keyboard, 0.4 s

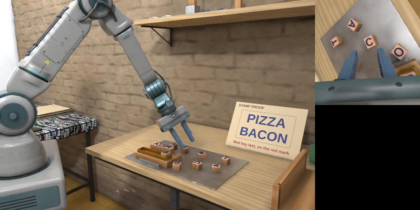R 98 327 915, 50 85 -17, -84 42 -35, 34. Base. Camera 433, 0 20 98, 100 2 0

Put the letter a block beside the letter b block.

> d66 f10 s26 i13 e23 j13
